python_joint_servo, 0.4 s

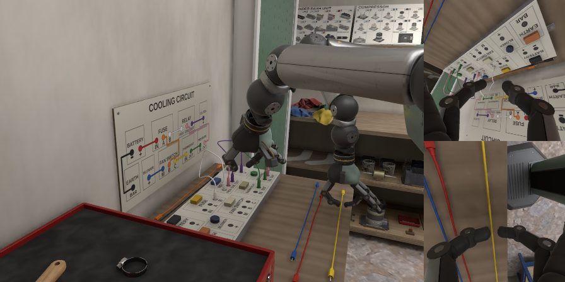R joints 104 1 -122 128 -54 -3 36, 278 -7 39, -8 0 -100, -99 10 8, 9, tips 0 -15 129, 23 103 129, 0 12 130, -23 103 129. L joints 114 67 -110 114 -55 16 3, 548 237 236, 28 -47 -83, 78 62 -9, 23, tips 0 21 145, 23 -102 130, 0 -20 147, -23 -102 129. Torso joints 724. Base. Camera 381 1023 544, 29 -91 -29, -95 -30 1
right.servo_j([1.819, 0.017, -2.128, 2.230, -0.936, -0.053, 0.627])
right.gripper.move(0.009)
right.move_thumb(0.000, -0.015, 0.129)
right.move_index(0.023, 0.103, 0.129)
right.move_middle(0.000, 0.012, 0.130)
right.move_ring(-0.023, 0.103, 0.129)
left.servo_j([1.997, 1.178, -1.915, 1.992, -0.965, 0.273, 0.051])
left.gripper.move(0.023)
left.move_thumb(0.000, 0.021, 0.145)
left.move_index(0.023, -0.102, 0.130)
left.move_middle(0.000, -0.020, 0.147)
left.move_ring(-0.023, -0.102, 0.129)
torso.move(0.724)
base.move(0.000, 0.000, 0.000)

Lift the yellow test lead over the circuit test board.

right.servo_j([1.762, 0.003, -2.174, 2.175, -0.919, -0.093, 0.573])
right.move_thumb(0.000, -0.014, 0.129)
right.move_middle(0.000, 0.013, 0.131)
left.move_thumb(0.000, 0.022, 0.144)
